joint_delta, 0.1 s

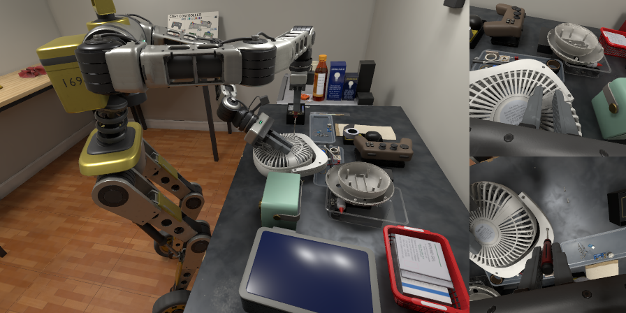R joints 85 13 -88 62 -93 89 -102, 542 -65 904, -2 0 -100, 48 88 -1, 14. L joints 73 -4 -111 87 7 -55 -87, 454 -196 840, 69 -52 -51, -61 -80 -1, 16. Torso joints 391. Base. Camera 184 -796 1271, 15 81 -57, 97 -24 -8

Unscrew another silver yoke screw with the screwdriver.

R497500505497498502799486 L496500495491515510496500 B500500500
